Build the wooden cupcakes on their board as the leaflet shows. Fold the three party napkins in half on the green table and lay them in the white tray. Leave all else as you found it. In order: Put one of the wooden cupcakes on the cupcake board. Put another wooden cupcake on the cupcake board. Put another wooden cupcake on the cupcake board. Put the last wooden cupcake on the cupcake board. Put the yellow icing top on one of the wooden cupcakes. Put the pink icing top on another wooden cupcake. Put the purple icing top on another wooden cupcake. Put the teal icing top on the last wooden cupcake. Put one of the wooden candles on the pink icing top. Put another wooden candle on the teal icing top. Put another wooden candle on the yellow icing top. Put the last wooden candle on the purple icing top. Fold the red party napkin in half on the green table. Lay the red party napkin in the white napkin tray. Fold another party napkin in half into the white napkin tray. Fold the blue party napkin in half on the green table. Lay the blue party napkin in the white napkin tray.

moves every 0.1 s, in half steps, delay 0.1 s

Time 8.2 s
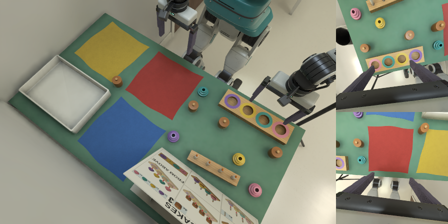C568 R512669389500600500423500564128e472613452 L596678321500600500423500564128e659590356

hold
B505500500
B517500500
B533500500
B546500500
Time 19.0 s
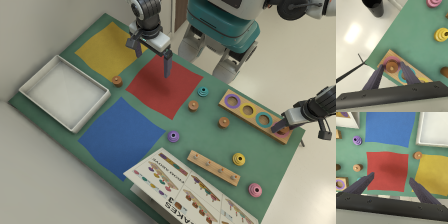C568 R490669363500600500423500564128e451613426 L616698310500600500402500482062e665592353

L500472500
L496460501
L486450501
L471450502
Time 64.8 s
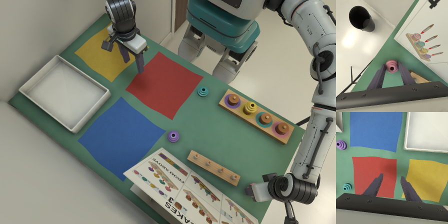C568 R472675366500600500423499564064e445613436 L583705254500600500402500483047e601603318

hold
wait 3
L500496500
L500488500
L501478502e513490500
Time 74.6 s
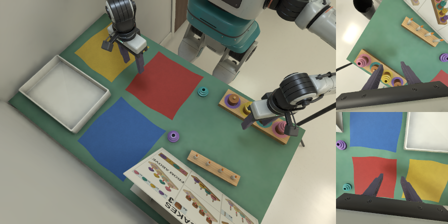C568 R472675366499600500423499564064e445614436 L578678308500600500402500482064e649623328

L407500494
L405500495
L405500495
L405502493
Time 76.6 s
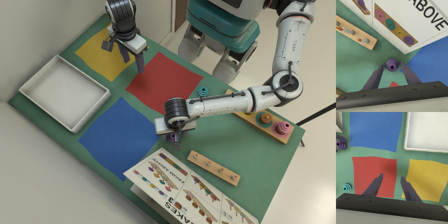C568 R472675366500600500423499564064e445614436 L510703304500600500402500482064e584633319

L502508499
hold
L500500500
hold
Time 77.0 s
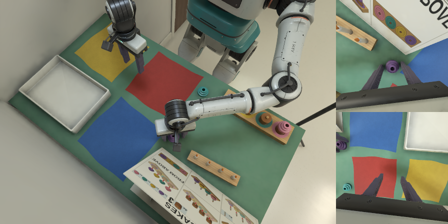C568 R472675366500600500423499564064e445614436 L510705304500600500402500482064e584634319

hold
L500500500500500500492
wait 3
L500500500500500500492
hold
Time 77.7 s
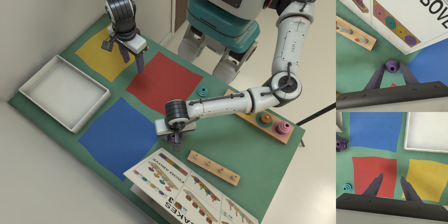C568 R472675366500600500423499564064e445614436 L510705304500600500402500482048e584634319

L500500500500500500492
hold
L500500500500500500492
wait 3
L500494500
L500488500
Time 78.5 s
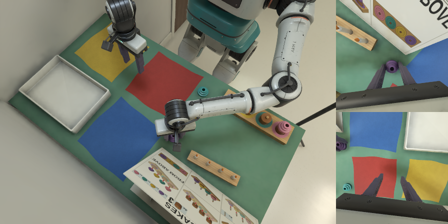C568 R472675366500600500423499564064e445614436 L510705304500600500402500482047e584634319

L500478500
L501470502
L504458502
L509448505
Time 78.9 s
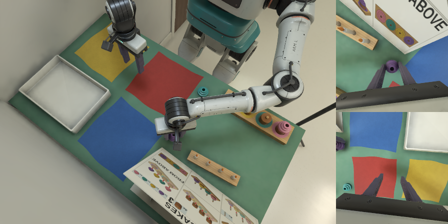C568 R472675366500600500423499564064e445614436 L510701304500600500402500482047e584632319

L521442514
L536442523e537468489
L553456532502500499500
L566472540
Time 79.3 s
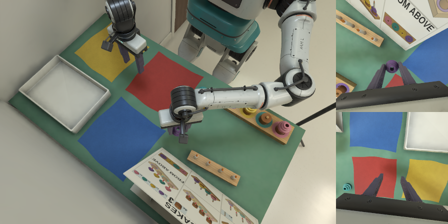C568 R472675366500600500423500564064e445614436 L514690306499600500402499482047e590626317

L573486545
L574490546
L576496545
L576498545
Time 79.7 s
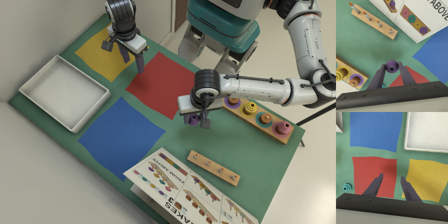C568 R472675366500600500423500564064e445614436 L530684316499600500402499482047e605625315

L574500546
L574500546e566494510
L574502546
L576502545
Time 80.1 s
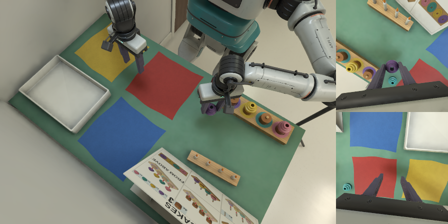C568 R472675366500600500423500564064e445614436 L546684325499600500402499482047e621625317

L573504545
L568506541
L558508536500500497500
L549510530
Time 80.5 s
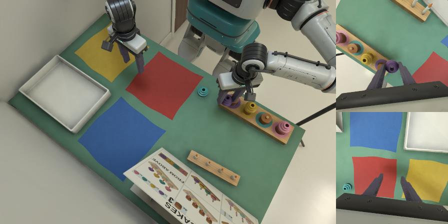C568 R472675366500600500423500564064e445614436 L560684334499600500402499482047e636625321

L536510523
L526512517
L517512509
L508510504
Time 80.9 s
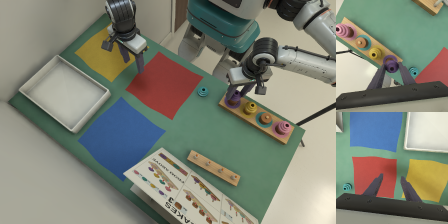C568 R472675366500600500423500564064e445614436 L570686340500600500402500482047e644625325

hold
L500502500
hold
hold
hold
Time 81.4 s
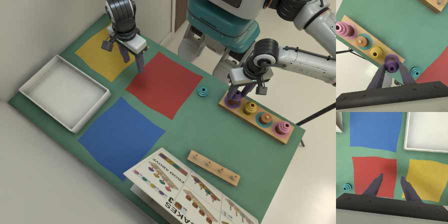C568 R472675366500600500423499564064e445613436 L572688341501600500402501482047e645626326

L500502500
L500504500
L502506499500500503500
L502508499
L500508500500500500500
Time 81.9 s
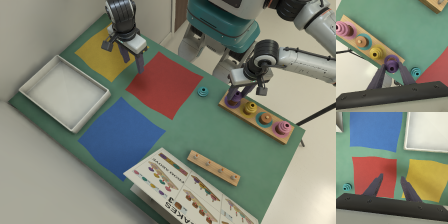C568 R472675366500600500423499564064e445613436 L572689341499600500402499482047e646626326

L500508500
L500508500
L500508500
L500508500
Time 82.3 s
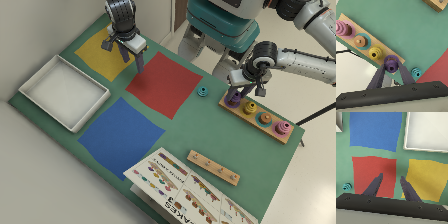C568 R472675366500600500423499564064e445613436 L572691341500600500402500482047e646626326

L500508500
L500506500
L498506501
L498508501
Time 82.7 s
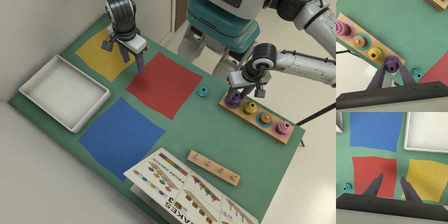C568 R472675366500600500423499564064e445613436 L572693341500600500402500482047e646627326

L500508500
L502508499
L502508499
L500500500
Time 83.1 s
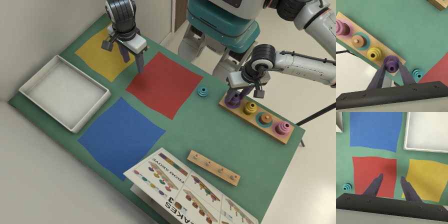C568 R472675366500600500423500564064e445613436 L572694341500600500402500482047e646627326

hold
hold
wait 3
L502500499500500500516
hold
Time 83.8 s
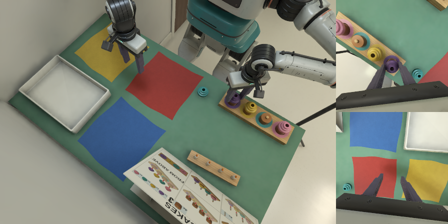C568 R472675366500600500423499564064e445613436 L572694341500600500402500482047e646627326

hold
hold
hold
hold
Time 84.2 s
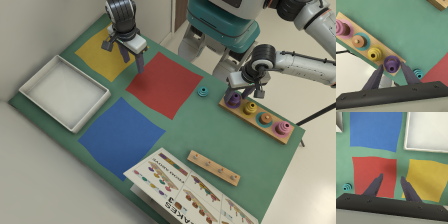C568 R472675366500600500423499564064e445613436 L572694341500600500402500482063e646627326

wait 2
L500494500
L500484500
L498470501
L494460505
L476460511
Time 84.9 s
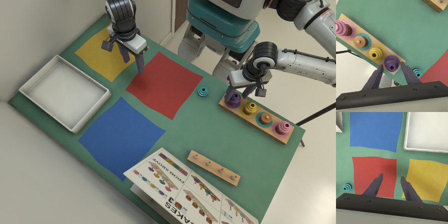C568 R472675366500600500423499564064e445613436 L572690341500600500402500482063e646626326

L454466519
L434480526
L425492531
L422502533
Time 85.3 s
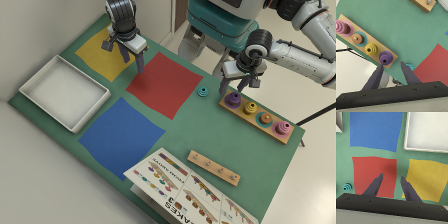C568 R472675366500600500423499564064e445613436 L563683345500600500402500482063e633625320

L423508535e401500481
L434526529
L447546523
L470564513
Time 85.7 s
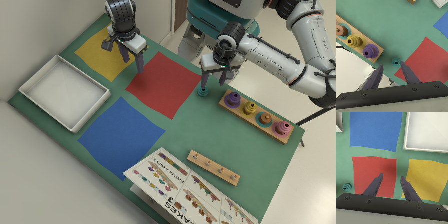C568 R472675366499600500423499564064e445613436 L547685352501600500402500482063e612626315

L488572504
L498566501
L501552502
L500534500
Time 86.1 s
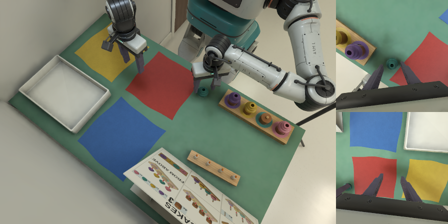C568 R472675366500600500423499564064e445613436 L542698354500600500402500482063e607634316

L500518500
L500508500
hold
hold
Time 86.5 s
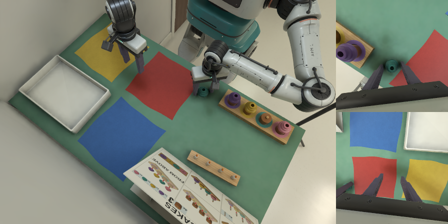C568 R472675366500600500423499564064e445613436 L542705354500600500402500482063e608637316

hold
L500500500500500500492
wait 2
L500500500500500500492
hold
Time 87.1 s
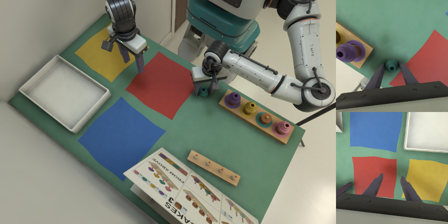C568 R472675366500600500423499564064e445613436 L542705354500600500402500482055e608637316

L500500500500500500492
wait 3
L500500500500500500492
hold
hold
L500494500
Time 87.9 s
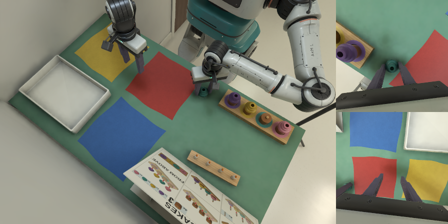C568 R472675366500600500423499564064e445613436 L542705354500600500402500482047e608637316

L500488500
L502478499
L502468499
L502456499
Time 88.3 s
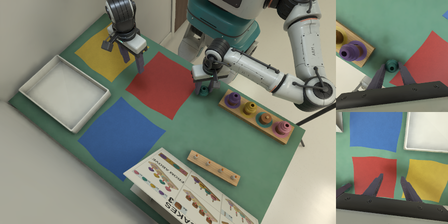C568 R472675366500600500423499564064e445613436 L543701354500600500402500482047e608636316

L506448498e500466497
L512438493
L523434487
L543446474
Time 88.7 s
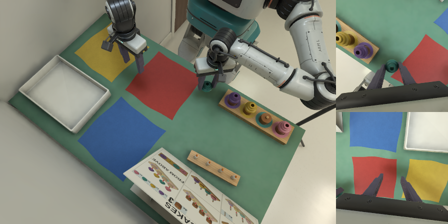C568 R472675366500600500423500564064e445613436 L544689352499600500402499482047e609629315

L562466462
L571482455
L576492454
L576496454
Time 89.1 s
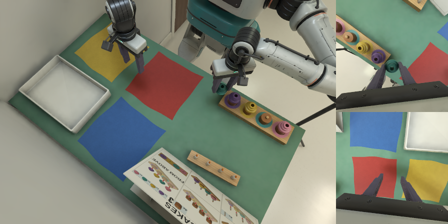C568 R472675366500600500423500564064e445613436 L558682344499600500402499482047e626625318

L576500454
L576500454
L574500455
L575500457
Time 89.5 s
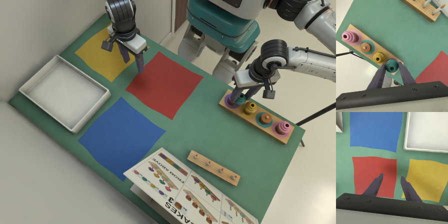C568 R472675366500600500423500564064e445613436 L573682335499600500402499482047e647625327

L576500458
L575500459
L571502465
L562508472
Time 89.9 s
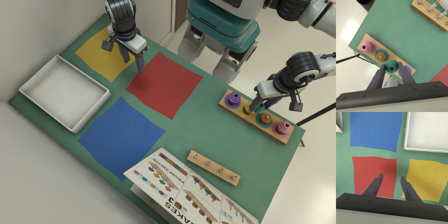C568 R472675366500600500423500564064e445613436 L591682325499600500402499482047e663623340

L550516476
L533522484
L520526490
L509522495
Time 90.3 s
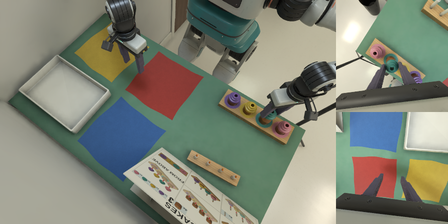C568 R472675366500600500423500564064e445613436 L601686320500600500402500482047e670621349

L503514500
L500506500
hold
hold
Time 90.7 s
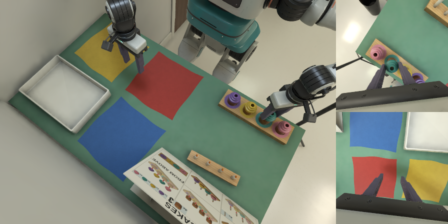C568 R472675366500600500423499564064e445613436 L601689320500600500402500482047e671621350

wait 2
L500504500500502500500
L500506500
L500508500
L498508501
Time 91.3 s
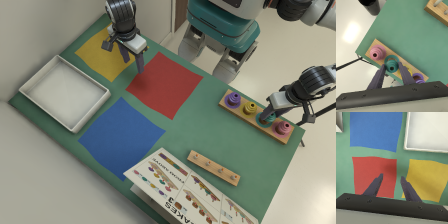C568 R472675366500600500423499564064e445613436 L601689320500600500401500483047e671621350

L500508500
L500508500
L500508500
L500508500
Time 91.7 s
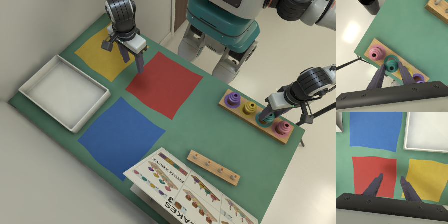C568 R472675366500600500423499564064e445613436 L601691320500600500401500483047e671621349

L500508500
L500508500e500508497
L500508500
L500506500
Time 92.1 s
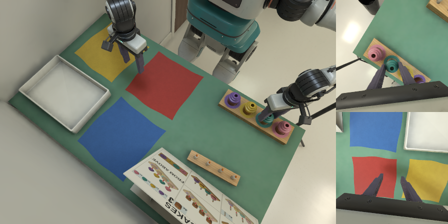C568 R472675366500600500423499564064e445613436 L601693320500600500401500483047e671622349

L501508502
L500500500
hold
hold
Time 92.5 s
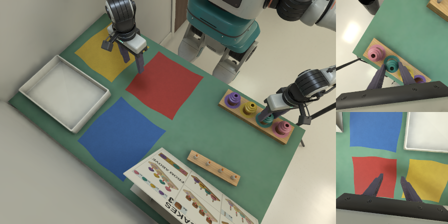C568 R472675366500600500423499564064e445613436 L601694320500600500401500483047e671622349

hold
hold
hold
L500500500500500500515
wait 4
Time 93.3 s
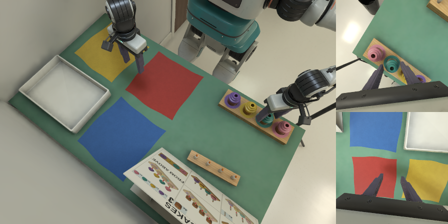C568 R472675366500600500423499564064e445613436 L601694320500600500401500483062e671622349

hold
L500494500
L500486500
L500472500
L498462497
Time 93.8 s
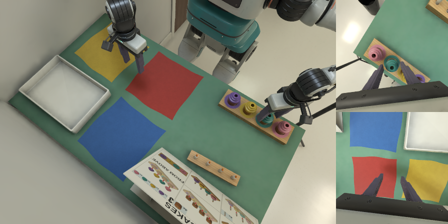C568 R472675366500600500423499564064e445613436 L601691320500600500401500483062e671622349

L492452486
L482450474502500499492
L466466450
L454484432
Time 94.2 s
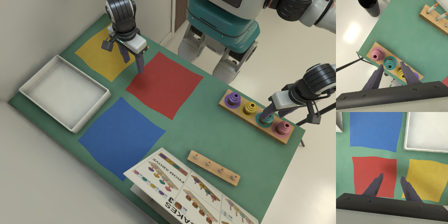C568 R472675366500600500423499564064e445613436 L598681316500600500401500483062e668622346

L448494424500498500492
L447496419
L447498419498500501492
L448500421
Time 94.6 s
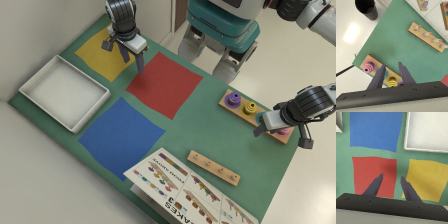C568 R472675366499600500423499564064e445613436 L587680299500600501402500482039e655624333

L448500421497500500491e430500456
L447500419e428496460
L447502419e425498465
L450504423e423500469
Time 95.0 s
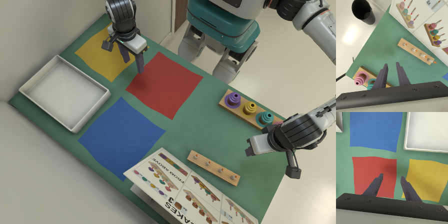C568 R472675366499600500423499564064e445613436 L577679284500600501402500482030e639625323

L453504430e425498475
L459508438e428498480
L469516451
L480522465
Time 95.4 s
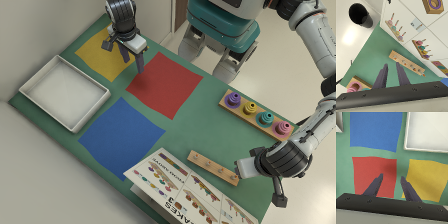C568 R472675366499600500423499564064e445613436 L566681268500600501402501482030e622624317

L490520480
L497514492
L500508497
hold
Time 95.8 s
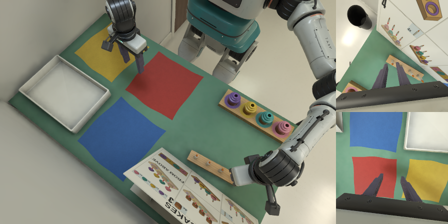C568 R472675366500600500423499564064e445613436 L564685264500600500402500482030e617626316

hold
L500500500
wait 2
L500504500
L500510500
L498518501
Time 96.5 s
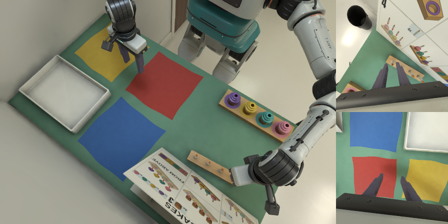C568 R472675366500600500423499564064e445613436 L564685264500600500402500482030e617626316

L498526501
L498532501
L497536500
L497534500
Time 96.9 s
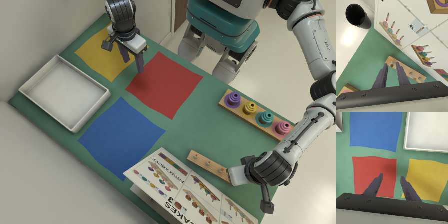C568 R472675366500600500423499564064e445613436 L563692264500600500402500482030e617628316

L500530500
L500520500
L500512500
hold
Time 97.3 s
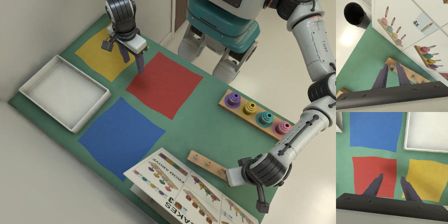C568 R472675366500600500423499564064e445613436 L563697264500600500402500482030e617631316

hold
hold
L500500500500500500495
hold
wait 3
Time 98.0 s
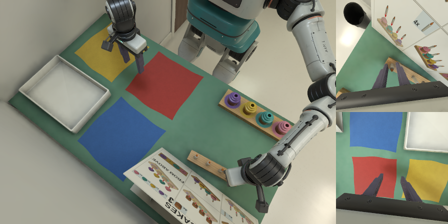C568 R472675366500600500423499564064e445613436 L563698264500600500402500482024e617631316

L500500500500500500495
hold
L500500500500500500495
hold
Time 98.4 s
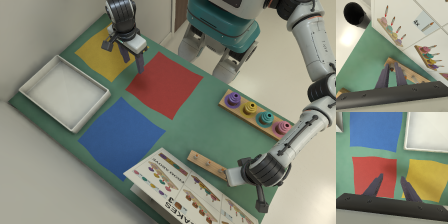C568 R472675366500600500423499564064e445613436 L563698264500600500402500482014e617631316

L500500500500500500496
hold
L500500500500500500497
hold
L500500500500500500497
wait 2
L500494500
L500488500
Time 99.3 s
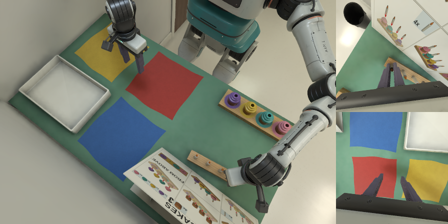C568 R472675366500600500423499564064e445613436 L563698264500600500402500482011e617631316

L500478500
L500470500
L500458500
L502448503
